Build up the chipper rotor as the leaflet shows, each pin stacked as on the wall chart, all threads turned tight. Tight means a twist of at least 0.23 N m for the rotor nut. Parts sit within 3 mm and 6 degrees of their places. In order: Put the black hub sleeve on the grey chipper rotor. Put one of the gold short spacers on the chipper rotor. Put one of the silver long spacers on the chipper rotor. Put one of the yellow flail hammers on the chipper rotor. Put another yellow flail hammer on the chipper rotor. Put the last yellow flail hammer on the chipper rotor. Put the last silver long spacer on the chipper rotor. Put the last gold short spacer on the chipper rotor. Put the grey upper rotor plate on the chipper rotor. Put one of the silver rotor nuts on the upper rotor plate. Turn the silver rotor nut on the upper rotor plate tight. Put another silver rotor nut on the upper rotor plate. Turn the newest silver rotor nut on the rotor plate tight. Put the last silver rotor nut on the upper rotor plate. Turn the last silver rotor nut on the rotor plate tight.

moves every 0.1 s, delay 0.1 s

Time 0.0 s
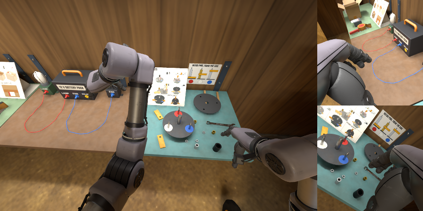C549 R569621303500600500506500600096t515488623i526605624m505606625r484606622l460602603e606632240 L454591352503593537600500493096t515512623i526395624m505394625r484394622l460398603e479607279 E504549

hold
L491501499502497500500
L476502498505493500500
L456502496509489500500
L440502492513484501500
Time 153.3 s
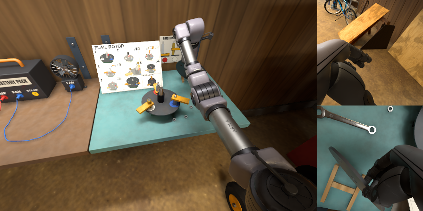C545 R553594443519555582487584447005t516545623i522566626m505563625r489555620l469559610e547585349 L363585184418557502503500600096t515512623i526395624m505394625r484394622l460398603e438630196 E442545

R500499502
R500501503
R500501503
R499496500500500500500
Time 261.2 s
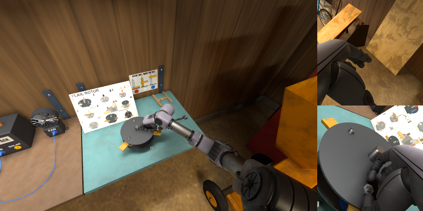C545 R488684379500600500404500528013t515527608i523565609m505544574r489540566l473537559e571641318 L363585184418557503503500600096t515512623i526395624m505394625r484394622l460398603e438630196 E442545

R499503500500489500500t501502500i500499500
R499501501500492500500t501505500i500495500
hold
Rt500499500i500495500
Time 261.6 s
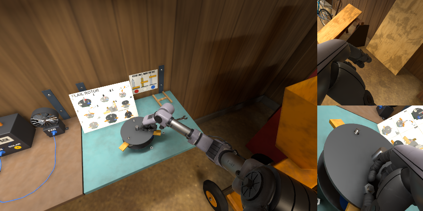C545 R488685379500600500402500518009t516529608i522562609m505544574r489540566l473537559e569640320 L363585184418557502503500600096t515512623i526395624m505394625r484394622l460398603e438630196 E442545

Ri500495500
Rt500498500i500495500
Ri500495500
Rt501505499i500497498r500500499
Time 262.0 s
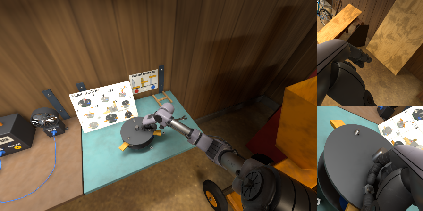C545 R487685379500600500402500518008t515528608i522557610m505544574r489540566l473537559e569640320 L363585184418557502503500600096t515512623i526395624m505394625r484394622l460398603e438630196 E442545

Rt501513496i499491494m500500497r500500497l500500498
Rt502519492i499485489
Rt503519491i499484489m500500497r500500497l500500497
Rt504521490i499482488m500500497r500500497
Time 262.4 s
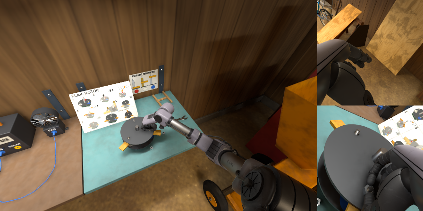C545 R488685378500600500402500518005t514530608i522556609m505544571r489540563l473537557e569640320 L363585184418557502503500600096t515512623i526395624m505394625r484394622l460398603e438630196 E442545

Rm500500497r500500497l500500498
Rm500500497r500500497l500500498
Rm500500497r500501497l500500498
R500501500500501500500
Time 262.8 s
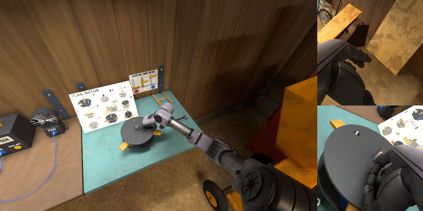C545 R488685378500600500402500518005t514531608i522557610m505544567r488541559l473538555e569640320 L363585184418557502503500600096t515512623i526395624m505394625r484394622l460398603e438630196 E442545

R500501501500507500500m500500497r500501498l500501498
R501501501500513500500
R501501501500517500500m500501497r500501498l500501498
R501501501500518500500
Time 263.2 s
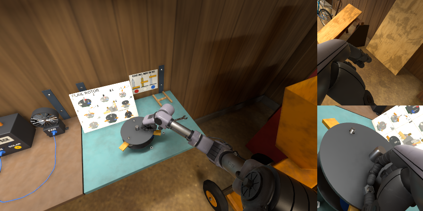C545 R488685378500600499406500534005t514531608i522557610m505544564r488542557l473539552e570642317 L363585184418557503503500600096t515512623i526395624m505394625r484394622l460398603e438630196 E442545

R501501501500518499500
R501501501500518499500r500501500l500501499
R501501501500517500500
R501501501501517500500
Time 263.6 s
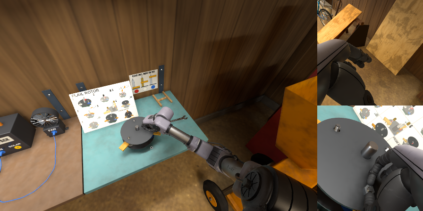C545 R488685379500600499417500556005t514531609i522557610m505545563r488543556l472539551e569646313 L363585184418557502503500600096t515512623i526395624m505394625r484394622l460398603e438630196 E442545

R501501501501517500500
R501501501500518500500
R501501501500518499500
R501501501500518499500
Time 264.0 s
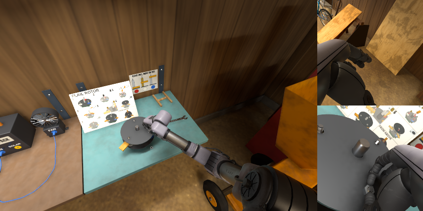C545 R488685379500600500434500575005t514531609i522557610m505545563r488543556l472540551e565649308 L363585184418557502503500600096t515512623i526395624m505394625r484394622l460398603e438630196 E442545

R501501501500518500500
R501501501500517500500
R501501501500517500500
R501501501500518499500
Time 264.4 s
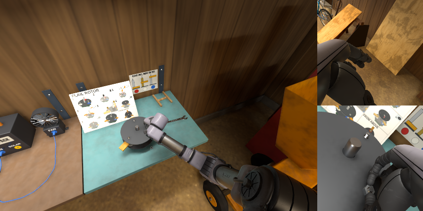C545 R488685379500600499455500589005t513531609i522556610m505545563r488543556l472540551e560652304 L363585184418557502503500600096t515512623i526395624m505394625r484394622l460398603e438630196 E442545

R502501501500518499500
R502501500500518500500
R502501501501518500500t508521489l500501500
R502501501500518499500
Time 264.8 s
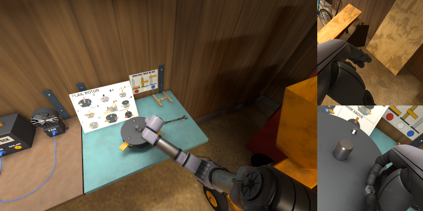C545 R488685379500600500479500598005t511531609i522556610m505545563r488543556l472540551e554653301 L363585184418557502503500600096t515512623i526395624m505394625r484394622l460398603e438630196 E442545

R502501500500518499500
R502501500500519500500
R502501500500518500500
R502501500500517499500
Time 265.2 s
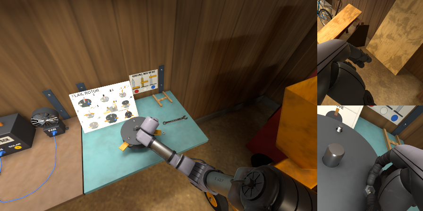C545 R489685379499600499505501600005t510531609i522557610m505545563r488543556l472540551e547653299 L363585184418557502503500600096t515512623i526395624m505394625r484394622l460398603e438630196 E442545

R502501500500513499500
R502501500500509499500t512521488
R503501500500507500500
R502501500500507500500
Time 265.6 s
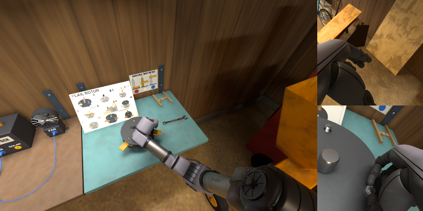C545 R489685379500600500519500598005t510531609i522557610m505545563r488543556l472540551e543653299 L363585184418557502503500600096t515512623i526395624m505394625r484394622l460398603e438630196 E442545

R502502500500507500500
R502502500500507500500
R502502500500507499500
R502502499500507499500
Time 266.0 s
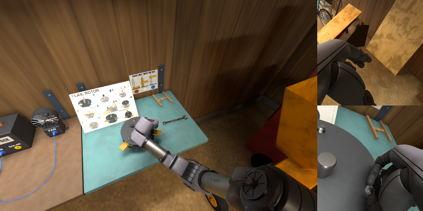C545 R489685379500600500527500596005t509531609i522557610m505545563r488543556l472540551e540652299 L363585184418557502503500600096t515512623i526395624m505394625r484394622l460398603e438630196 E442545

R502502499500507500500
R502502499500507500500t514521487
R502502499500507500500
R502502499500507500500
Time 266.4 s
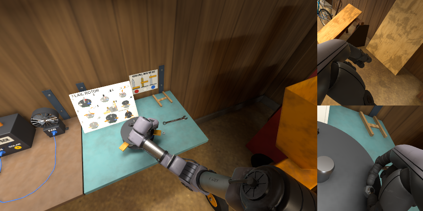C545 R489685378500600500535500594005t509531609i522557610m505545563r488543556l472540551e538652299 L363585184418557502503500600096t515512623i526395624m505394625r484394622l460398603e438630196 E442545

R502502499500507500500
R502502499500507499500
R502502499500507499500t515522486
R502502499500507500500
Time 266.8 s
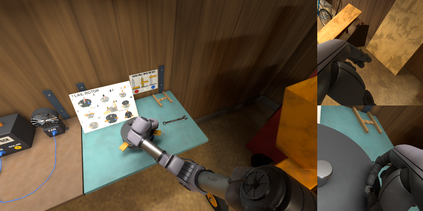C545 R489685378500600500543500590005t509531609i522557610m505545563r488543556l472540551e536651299 L363585184418557502503500600096t515512623i526395624m505394625r484394622l460398603e438630196 E442545

R502502499500507500500
R501500500500500500500
hold
hold
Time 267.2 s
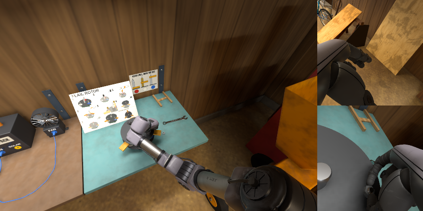C545 R489684378500600500544500590005t510531609i522557610m505545563r488543556l472540551e535651299 L363585184418557502503500600096t515512623i526395624m505394625r484394622l460398603e438630196 E442545

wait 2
Rt511521489i499483488
Rt507510496i499492496
Rt500499500i500499500
Ri500501500
Rt500499500
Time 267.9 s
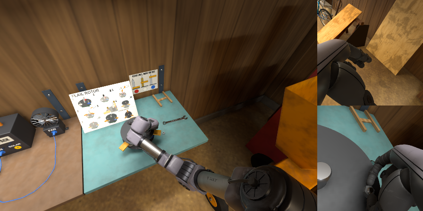C545 R489684379500600500545500589006t509530609i522557610m505545563r488543556l472540551e535651299 L363585184418557503503500600096t515512623i526395624m505394625r484394622l460398603e438630196 E442545

Rt500499500i500502500
Rt500498500i500503500
Rt502494500i501507500m500499502r500499501l500499501
Rt504493500i501509500m500499506r500499505l500499504
Rt505496499i501507499m500498507r500497507l500499504
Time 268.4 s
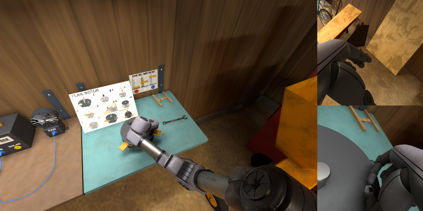C545 R489685379500600500545500589013t510526609i522563610m505544564r488543557l472540552e535651299 L363585184418557502503500600096t515512623i526395624m505394625r484394622l460398603e438630196 E442545

Rt503500499m500499507r500498507l500499505
Rt502501500m500500505l500499504
Rm500501504r500500503l500499504
Rl500499502
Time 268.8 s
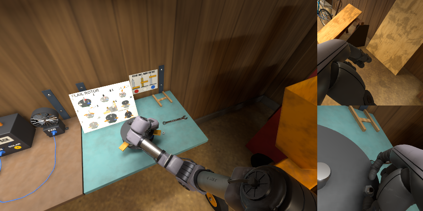C545 R489685379500600500545500589017t515524608i523568609m505543572r489540565l473538558e535651299 L363585184418557502503500600096t515512623i526395624m505394625r484394622l460398603e438630196 E442545

hold
hold
R500493500
R500485500
R500482500
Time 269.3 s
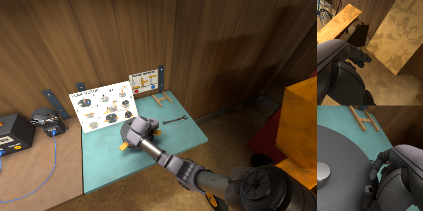C545 R489683378500600500545500589017t515524609i523568609m505544574r489540566l473538559e535650300 L363585184418557502503500600096t515512623i526395624m505394625r484394622l460398603e438630196 E442545

R500484500
R500491500
R499496500
hold
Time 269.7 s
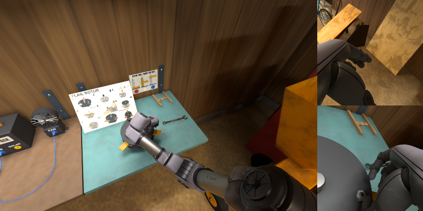C545 R489677378500600500545500589017t515524609i523568609m505544574r489540566l473538559e535650301 L363585184418557503503500600096t515512623i526395624m505394625r484394622l460398603e438630196 E442545

hold
R505489503500495500500
R513480507500488500500
R526489516500477500500
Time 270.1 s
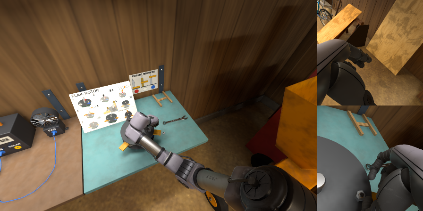C545 R490674379500600500540500591017t515524609i523568609m505544574r489540566l473538559e538650303 L363585184418557502503500600096t515512623i526395624m505394625r484394622l460398603e438630196 E442545

R537505522500467500500
R541516524500461500500
R539522523500460500500
R532535518500463501500
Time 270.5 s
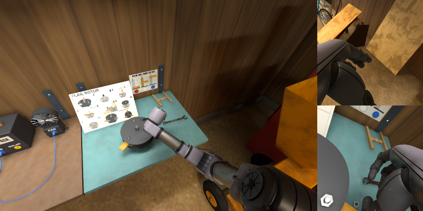C545 R505677388501600500493500600017t515524609i523568609m505544574r489540566l473538559e572645313 L363585184418557503503500600096t515512623i526395624m505394625r484394622l460398603e438629196 E442545

R523546513499468501500
R513554507499475501500
R505553503500481502500
R501546500501487501500
